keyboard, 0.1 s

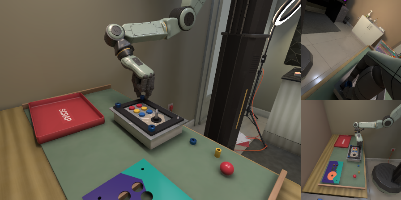R -25 272 658, 0 100 0, 87 0 -50, 6, tips 20 38 148, 21 73 150, 8 54 76, -13 52 68. Base. Camera 1166, 1 41 91, 100 -3 0

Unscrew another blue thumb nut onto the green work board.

> q3 x6
